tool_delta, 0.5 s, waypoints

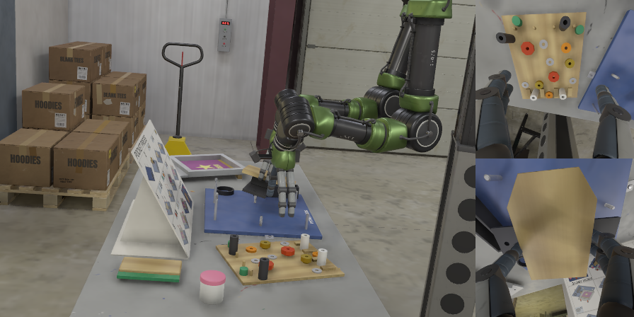R 131 459 1663, -23 97 -6, -19 -11 -98, 99, tips 0 -57 145, 12 59 147, -12 59 147. L 136 432 1319, 0 100 0, -21 0 98, 126, tips 0 75 145, 12 -74 147, -12 -74 147. Base. Camera 587, 2 24 97, 100 -8 0

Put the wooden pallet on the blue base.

R504550526510526471485t500539496i500467499m500466499 L500499500 B500500500
